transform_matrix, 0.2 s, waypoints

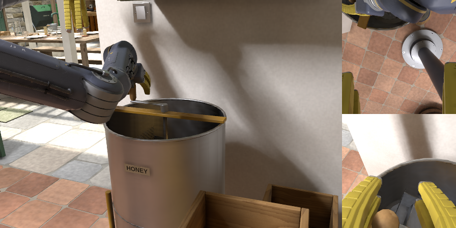R 550 375 416, 25 73 -64, 94 -33 0, 51. L 373 243 653, 0 0 -100, -8 -100 0, 110. Camera 465 -874 751, 15 93 -33, 98 -18 -4
right matrix: 0.211 0.944 0.253 0.550 0.603 -0.330 0.726 0.375 0.769 -0.001 -0.639 0.416; gripper: 0.051
left matrix: 0.997 -0.083 -0.001 0.373 -0.083 -0.997 -0.002 0.243 -0.001 0.002 -1.000 0.653; gripper: 0.110

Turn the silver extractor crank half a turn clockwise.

right matrix: 0.116 0.982 0.147 0.542 0.606 -0.187 0.773 0.366 0.787 -0.001 -0.617 0.417; gripper: 0.050
